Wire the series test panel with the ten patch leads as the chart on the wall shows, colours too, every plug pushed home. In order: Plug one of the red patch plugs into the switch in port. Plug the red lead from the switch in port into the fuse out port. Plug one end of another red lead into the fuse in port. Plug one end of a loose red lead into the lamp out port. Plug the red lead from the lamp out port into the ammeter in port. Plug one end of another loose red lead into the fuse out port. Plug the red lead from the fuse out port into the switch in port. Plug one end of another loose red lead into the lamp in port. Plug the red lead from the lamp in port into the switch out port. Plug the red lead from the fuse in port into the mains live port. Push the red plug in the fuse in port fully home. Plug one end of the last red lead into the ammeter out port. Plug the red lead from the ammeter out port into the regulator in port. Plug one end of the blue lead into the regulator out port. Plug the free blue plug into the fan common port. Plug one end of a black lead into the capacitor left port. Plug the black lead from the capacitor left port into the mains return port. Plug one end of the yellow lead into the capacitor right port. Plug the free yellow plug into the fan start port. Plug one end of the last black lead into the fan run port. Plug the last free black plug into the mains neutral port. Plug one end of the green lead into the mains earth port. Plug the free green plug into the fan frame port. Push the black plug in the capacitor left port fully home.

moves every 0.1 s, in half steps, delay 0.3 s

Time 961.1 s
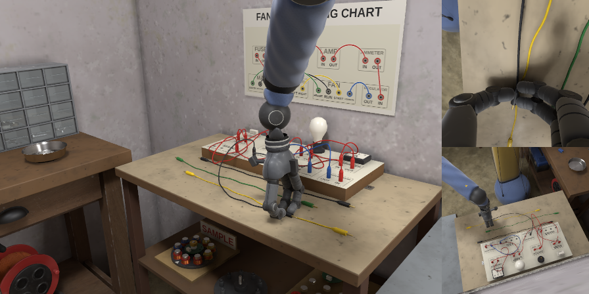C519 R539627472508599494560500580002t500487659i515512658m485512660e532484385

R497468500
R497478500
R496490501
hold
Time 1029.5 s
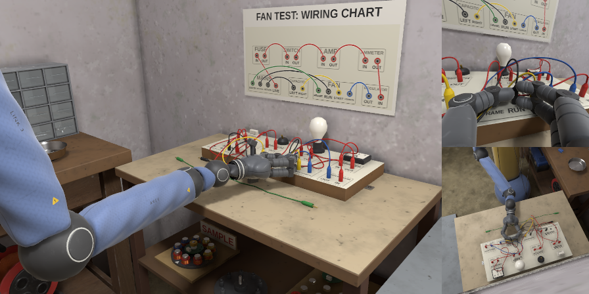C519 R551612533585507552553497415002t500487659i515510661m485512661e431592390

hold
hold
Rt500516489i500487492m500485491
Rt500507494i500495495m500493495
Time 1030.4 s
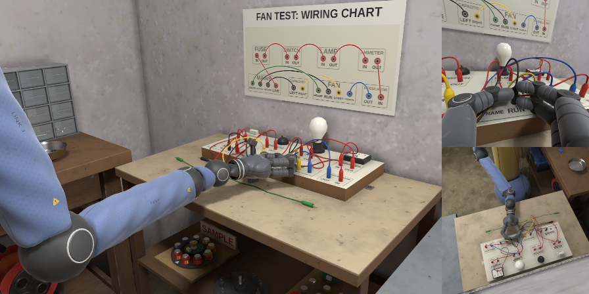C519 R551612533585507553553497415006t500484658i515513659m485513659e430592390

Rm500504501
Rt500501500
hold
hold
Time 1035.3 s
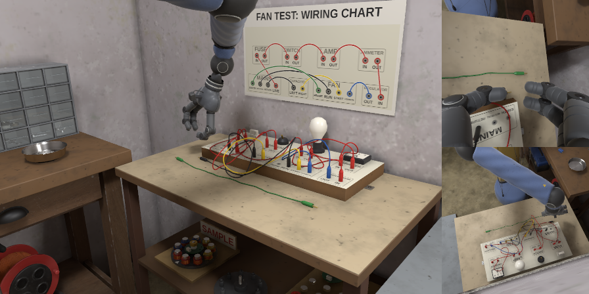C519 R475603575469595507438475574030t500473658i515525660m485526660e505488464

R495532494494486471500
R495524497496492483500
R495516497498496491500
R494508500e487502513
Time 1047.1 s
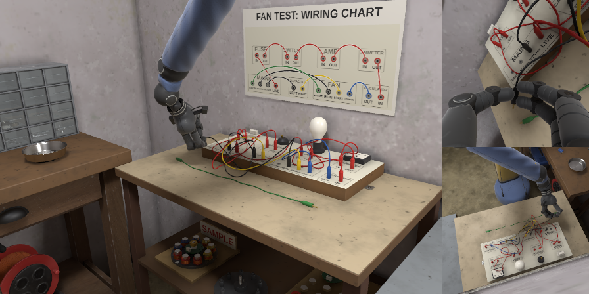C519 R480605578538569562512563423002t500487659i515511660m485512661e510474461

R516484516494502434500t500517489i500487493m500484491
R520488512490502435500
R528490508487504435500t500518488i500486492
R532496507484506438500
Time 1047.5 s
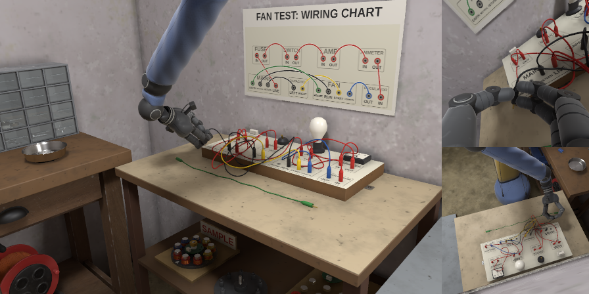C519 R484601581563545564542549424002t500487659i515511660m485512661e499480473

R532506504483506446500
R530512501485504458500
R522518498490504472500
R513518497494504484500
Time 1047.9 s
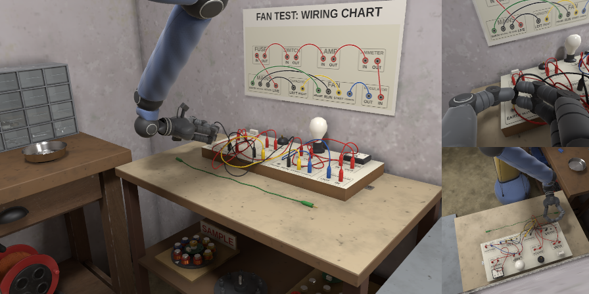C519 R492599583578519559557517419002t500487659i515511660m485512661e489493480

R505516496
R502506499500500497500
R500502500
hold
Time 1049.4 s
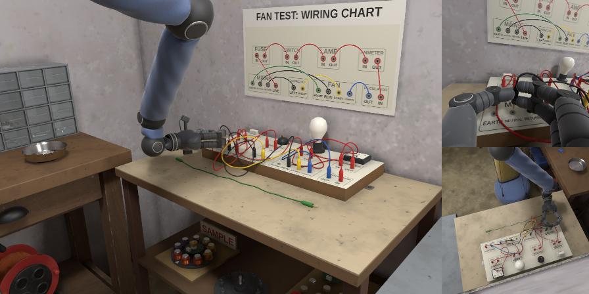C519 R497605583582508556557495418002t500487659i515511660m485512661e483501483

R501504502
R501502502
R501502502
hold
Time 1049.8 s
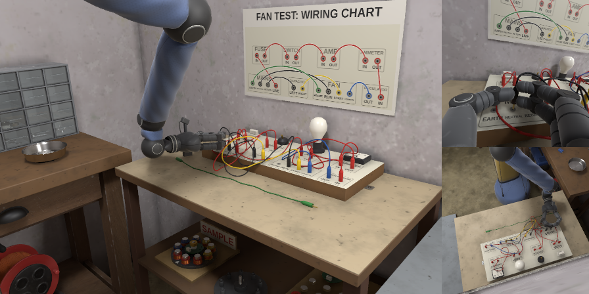C519 R497607583583508556556494418002t500487659i515511660m485512661e482502484

R496500498
R496502498
R497502500
hold
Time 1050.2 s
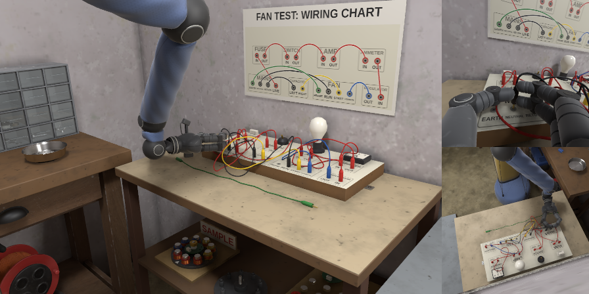C519 R498608584583508556556494418002t500487659i515511660m485512661e481502485

R497500497
hold
hold
R497498500
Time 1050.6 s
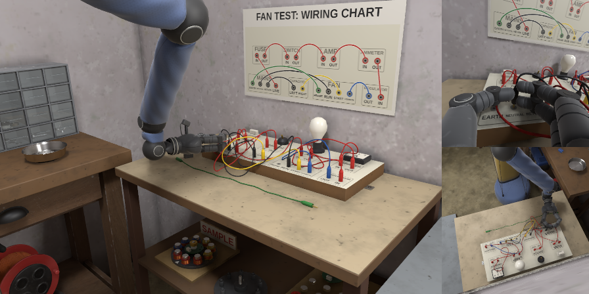C519 R498609584583508556556494418002t500487659i515511660m485512661e480502485

hold
hold
R496502498
R496508498
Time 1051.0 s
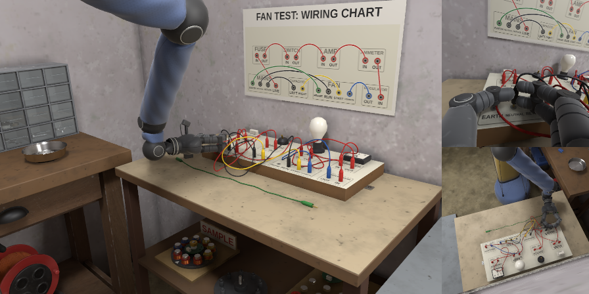C519 R498609584583508556556494418002t500487659i515511660m485512661e480502485

R496512498
R497512500m500483490
R496514498
R496516498
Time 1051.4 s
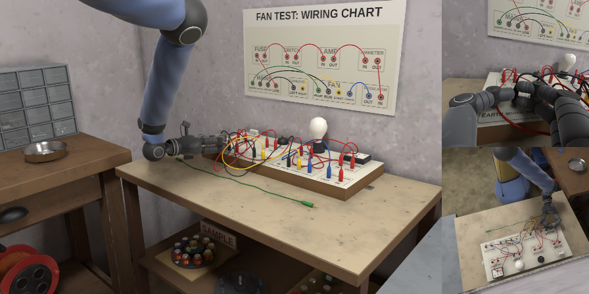C519 R498611584583508556556494417002t500487659i515511661m485512661e479503485

R496518498
R497512497
R497514497
R497512497
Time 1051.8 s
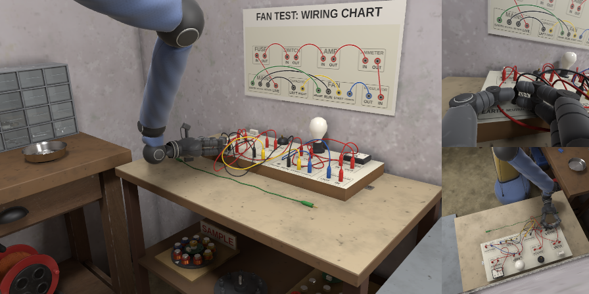C519 R498612584583508556556494417002t500487659i515511661m485512661e478504486

R497506497
R497500497
hold
hold
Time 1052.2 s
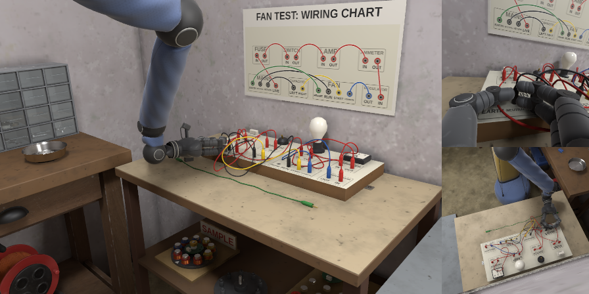C519 R498612584583508556556494418002t500487659i515511661m485512661e478504486

Rt500516489i500488492m500485491
R496500498t500507494i500495496m500493495
Rt500497499i500504499m500502498
Rt500493499i500507500m500506499
Rt500493500i500508500m500507499
R496498498t500494500m500507500
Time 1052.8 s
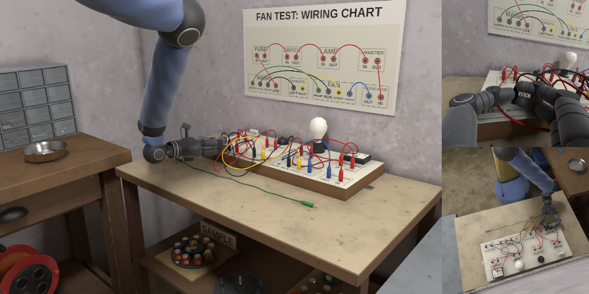C519 R498612584583508556556494418002t500487659i515511660m485512661e478504486

Rt500498500i500502500
Rm500504501
Rt500501500
hold
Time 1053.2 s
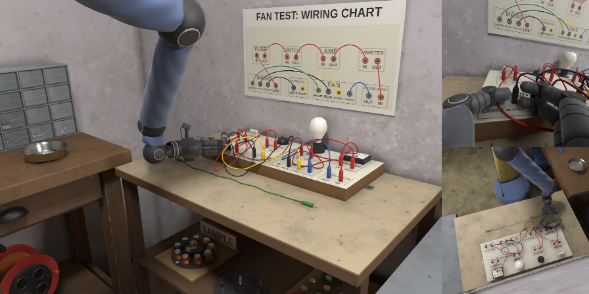C519 R498612584583508556556494418016t500480659i515519660m485518659e478504486

Rm500501500
hold
Rm500500501
R493498495m500499501
R485496492
R473490483m500498500
R460482474
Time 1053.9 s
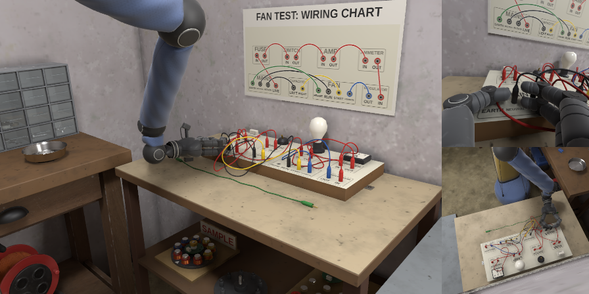C519 R497612583583508556556494418016t500480658i515518660m485520660e478504485

R449478470497500503500
R438476473492500509500
R432472478490500516500t500494500i500506500m500506499
R429464481487500522500
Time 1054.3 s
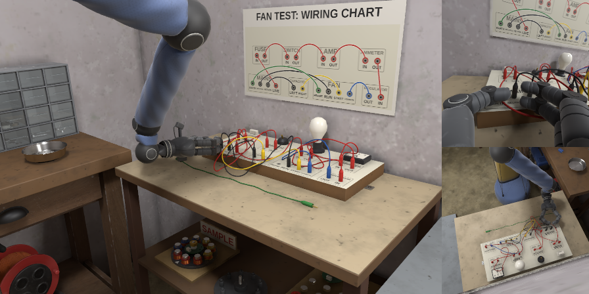C519 R489610578582510556557494418016t500480658i515518660m485519661e483507480

R444460487492496528500
R474464493504490536500e550424484
R489468499513488541500t500499500e550370507
R491472502517490548500e548356507
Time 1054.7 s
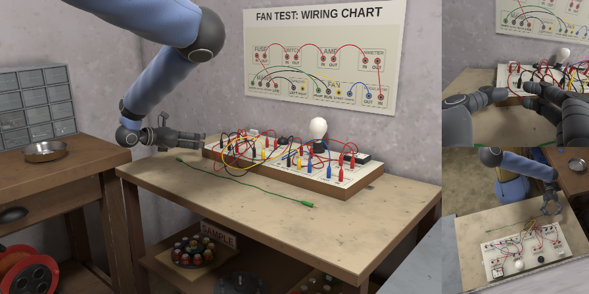C519 R476603574578529555558497419026t500475659i515524660m485524660e492511468

R485476504517492554500
R483476504515496561500
R478474505514500567500
R475476508512506571500
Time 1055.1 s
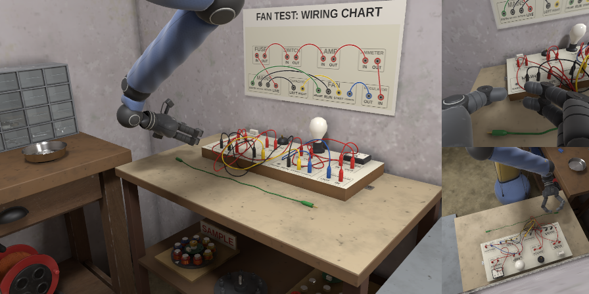C519 R473598575561546564559528424028t500474659i515524660m485524660e503484469

R472482510508510572500
R472486510504516570500e537516435
R472490513498524567500
R472498513493530563500
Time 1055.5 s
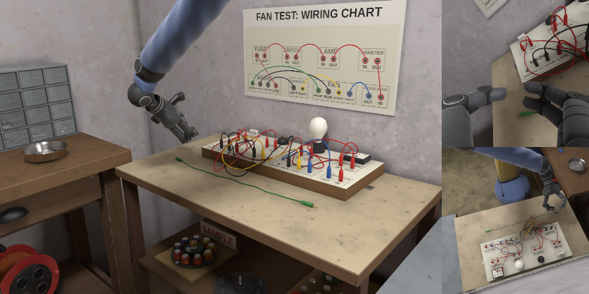C519 R467595576536565567532559425028t500474659i515524660m485524660e513476456

R473504512488534560500
R476510509483538554500e489526509
R480516507477542551500
R482522507472546544500
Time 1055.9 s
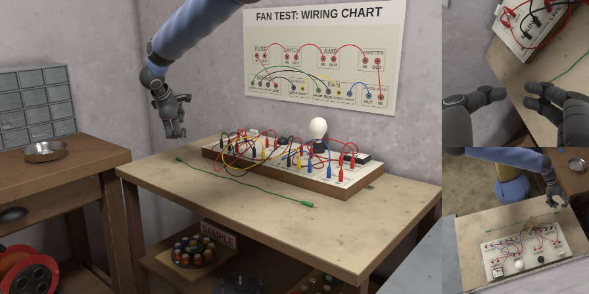C519 R461595579515580558484560421028t500474659i515524660m485524660e515483450

R487532503468548537500
R493540501466550531500
R500548497464548525500
R505546496467540517500
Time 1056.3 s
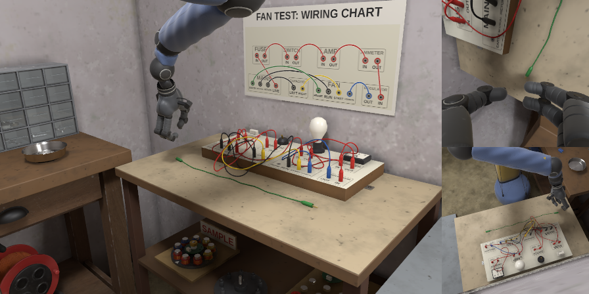C519 R457601579502593537440531426028t500474659i515524660m485524660e509490457

R506538495474530509500
R506530495483520504500
R505518496490514501500
R503510497494508500500
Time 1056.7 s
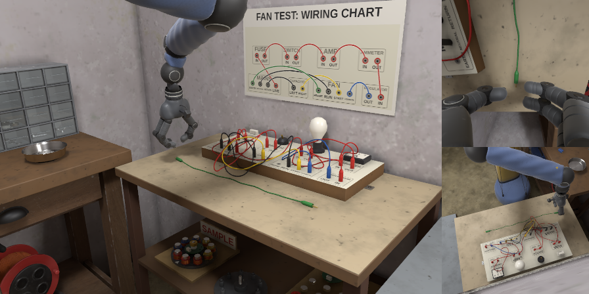C519 R458611578496598517418506443028t500474659i515524660m485524660e501495466

R500504500
R497502500498500501500
hold
hold
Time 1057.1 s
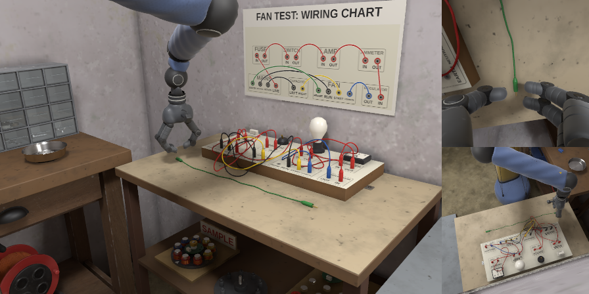C519 R460615577495599510413501450028t500474659i515524660m485524660e497498470

hold
hold
R497508500500494497500t500506500i500495500m500496500
R496518501500486497500
R494522502500484500500i500495500m500496500
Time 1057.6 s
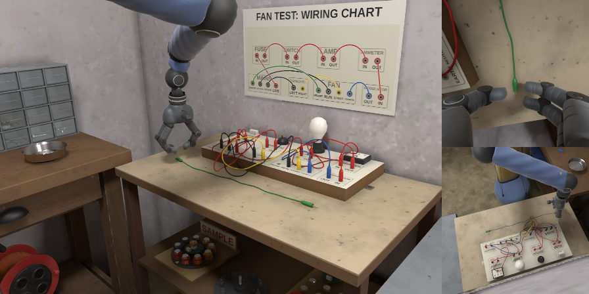C519 R459616578494599509413500450028t500474659i515524660m485524660e496498471

R497522503500484500500t500503500i500495500m500496500
R497522500500490500500t500502500m500496500
R496522498t500498500i500499500m500500501
R497520500t500503498i500497498m500497499
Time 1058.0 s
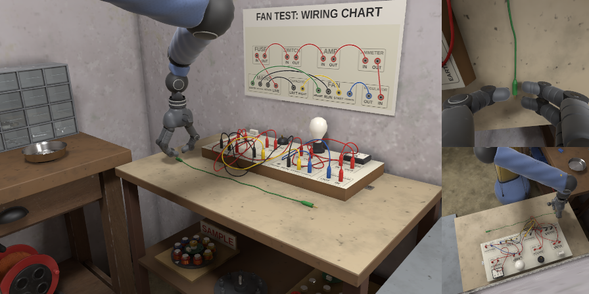C519 R459621578494599509420500441017t500480659i515519660m485520660e494499472

R497516500t500502500i500499500m500498500
R497512500t500504499i500497499m500497499
R497508500t500507497i500494498m500494498
R497502500t500500501i500501501m500500501
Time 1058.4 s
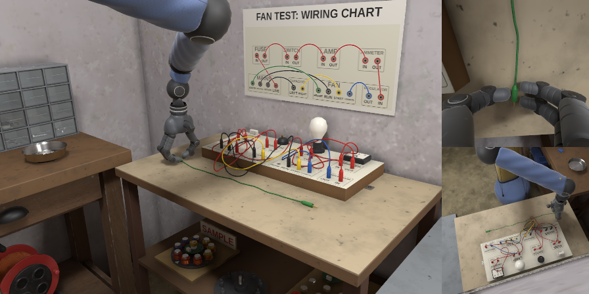C519 R459625578494599508420500440014t500481658i515516659m485518660e493501473

Rm500501501
Rt500499501i500500501m500500501
R499500498t500502499m500498499
Rt500503498i500498500m500497499
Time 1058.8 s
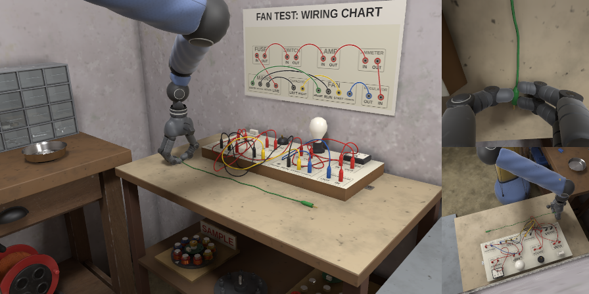C519 R459627578494599509420500440007t500485657i515513658m485515659e492503473

Rt500503499i500497500m500497499
R497500500i500498501m500498500
Rt500501500
Rt500501500
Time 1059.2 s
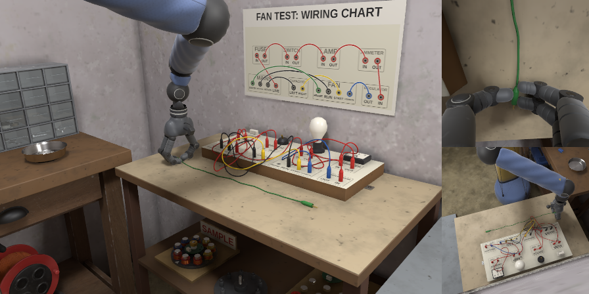C519 R459627578494599509420500440005t500485657i515513658m485514659e492503473

Ri500499500
Rt500502499m500498499
hold
R499494498
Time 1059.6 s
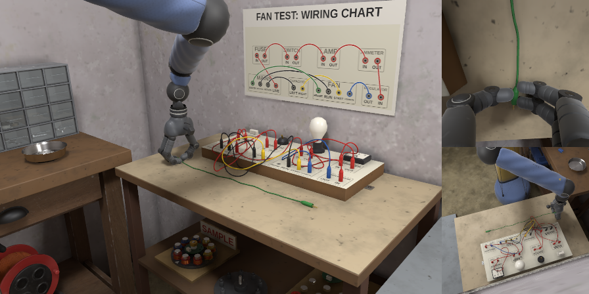C519 R459627578494599508420500440005t500485658i515512659m485513660e492503473

R499486498
R497474500i500498500
R497464500502498499500t500502499e507478505
R505450503507486489500t500503499i500497499m500497499
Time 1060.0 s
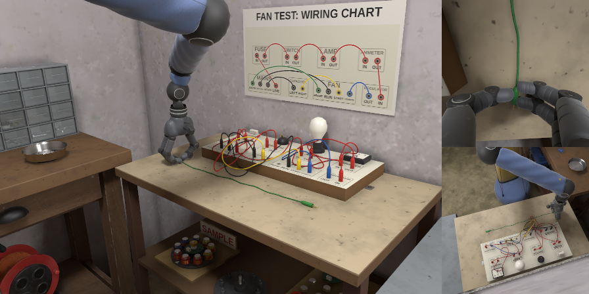C519 R459626578494599509420500440004t500486657i515512659m485513659e493502473

R514442507510470478500t500504499
R522450508513458468500i500497499m500496499
R529462510516452460500t500505498i500496498
R530470511515450456500t500505497m500495498
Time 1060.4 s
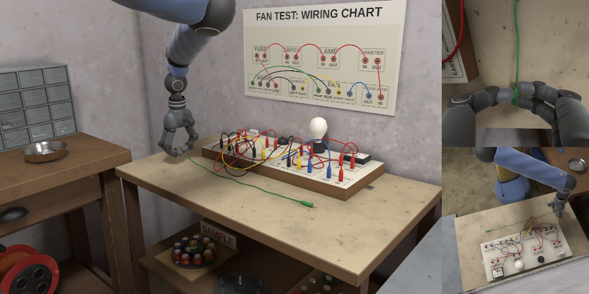C519 R461616579501599513428510431004t500486658i515511659m485513660e497494472

R530474511514450452500t500506497i500495498
R530478511513452450500m500494497
R529478510512456448500t500507496i500494497
R528478508511460444500
